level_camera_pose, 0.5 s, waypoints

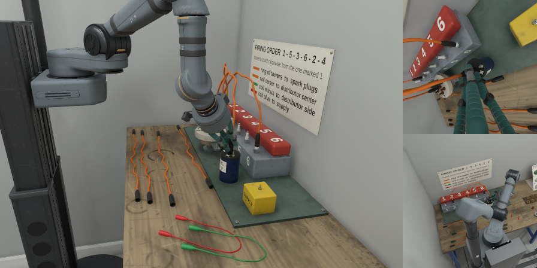R 105 367 844, 41 76 50, 43 32 -84, 20. Base. Camera 515, 1 37 93, 100 -3 0
R526592461541576550543532416020 B500500500

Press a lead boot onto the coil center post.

R526592461540577550543533416031 B500501501
